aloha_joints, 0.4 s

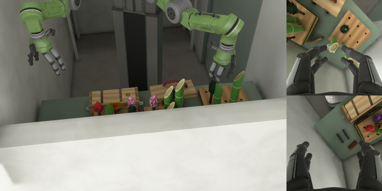R joints -5 6 73 35 117 151 40, 564 -152 305, 0 0 -100, 14 99 0, 126, tips 18 -74 147, 18 74 147, -18 74 147, -18 -74 147. L joints 56 -9 77 42 56 -142 -29, 329 563 247, 0 -1 -100, -88 48 -1, 36, tips 19 26 147, 18 -26 147, -18 -26 147, -18 26 147. Torso joints 802. Base. Camera 1433 644 1188, -66 -27 -70, -35 94 -3
[0.979, -0.164, 1.340, 0.737, 0.980, -2.482, -0.502, 0.29, 0.019, 0.026, 0.147, 0.018, -0.026, 0.147, -0.018, -0.026, 0.147, -0.018, 0.026, 0.147, -0.089, 0.108, 1.276, 0.607, 2.050, 2.635, 0.705, 1.00, 0.018, -0.074, 0.147, 0.018, 0.074, 0.147, -0.018, 0.074, 0.147, -0.018, -0.074, 0.147, 0.802, 0.000, 0.000, 0.000]

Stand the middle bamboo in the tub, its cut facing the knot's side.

[0.982, -0.149, 1.279, 0.764, 0.934, -2.427, -0.548, 0.28, 0.019, 0.026, 0.147, 0.018, -0.026, 0.147, -0.018, -0.026, 0.147, -0.018, 0.026, 0.147, -0.090, 0.109, 1.276, 0.606, 2.049, 2.635, 0.705, 1.00, 0.018, -0.074, 0.147, 0.018, 0.074, 0.147, -0.018, 0.074, 0.147, -0.018, -0.074, 0.147, 0.802, 0.000, 0.000, 0.000]
